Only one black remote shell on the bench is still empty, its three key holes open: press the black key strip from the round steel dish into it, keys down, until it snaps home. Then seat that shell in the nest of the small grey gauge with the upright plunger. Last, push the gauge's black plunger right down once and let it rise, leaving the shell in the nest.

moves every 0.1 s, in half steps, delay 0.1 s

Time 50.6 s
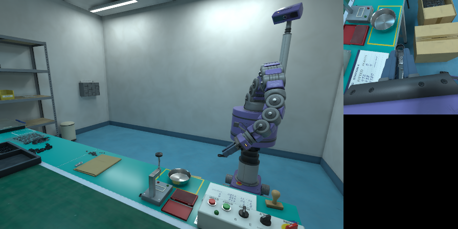C512 R563596446426566516521500598015e626503463

B568519464
B566519465
B563518466
B559517468
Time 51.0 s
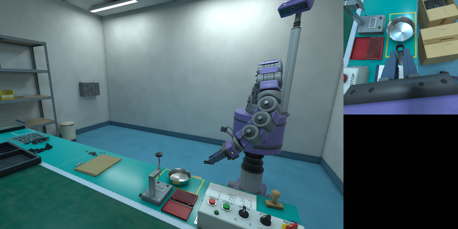C512 R542596429429566524532499595015e606503439

B556516470
B552515472
B547514475
B542512478
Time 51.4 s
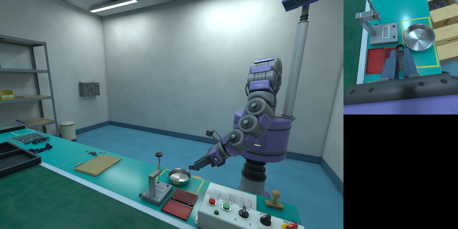C512 R524596417431566530540499592015e589503422

B536511481
B529509484
B522507488
B516505491
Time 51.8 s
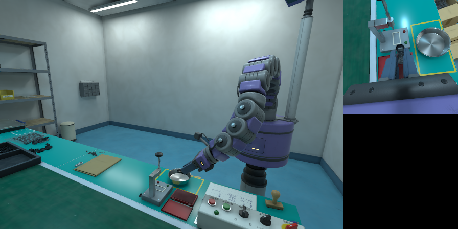C512 R513596411433566534544499590015e578503412

B509503495
hold
hold
hold
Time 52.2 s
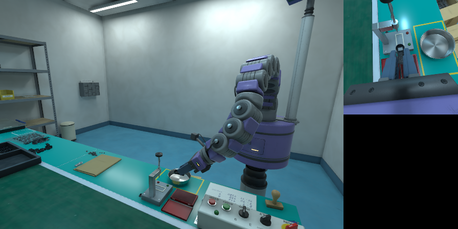C512 R511596410433566534545500589015e576503410

hold
hold
R489512507
R476528511
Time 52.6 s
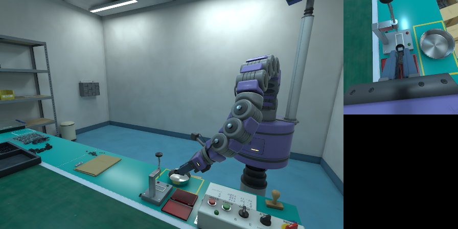C512 R510597410433566534545499589015e575504410

R466544513
R457554516500500502500
R451554519
R448550523
